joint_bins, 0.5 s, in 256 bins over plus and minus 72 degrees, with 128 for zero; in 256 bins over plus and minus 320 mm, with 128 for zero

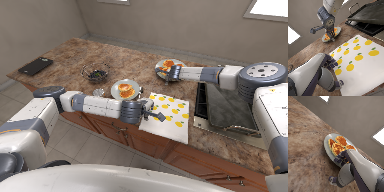R joints 87 14 -119 66 -130 41 -90, 728 -65 948, 12 10 -99, 99 -8 11, 53, tips 15 14 125, 21 81 125, 4 84 126, -12 80 121, -28 82 109. L joints 61 35 -88 133 23 -87 87, 414 28 997, 3 -11 -99, -98 18 -5, 51, tips 15 -14 124, 21 -80 126, 4 -80 125, -13 -80 122, -28 -82 109. Torso joints 803. Base. Head 9 52. Camera 124 11 1508, 62 9 -78, 15 -99 0

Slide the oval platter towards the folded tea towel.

130 135 128 156 111 143 149 95 128 128 128 128 127 128 128 126 128 128 128 128 128 128 128 128 128 128 128 128 128 128 136 128 128 128 128 128 128 128 128 128 128 128 128 128 128 128 128 128 128 128 128 128
